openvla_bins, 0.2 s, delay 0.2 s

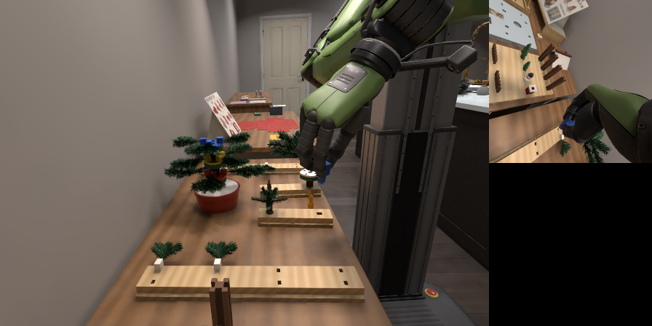R 115 1 396, -8 81 58, -84 25 -48, 9, tips 15 34 124, 24 58 126, 6 58 125, -10 43 56. Base. Camera 1170, -5 -94 -32

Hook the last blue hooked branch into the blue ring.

128 128 128 128 128 128 0 128 128 128 128 128 128 128 128 128 128 128 128 128 128 102
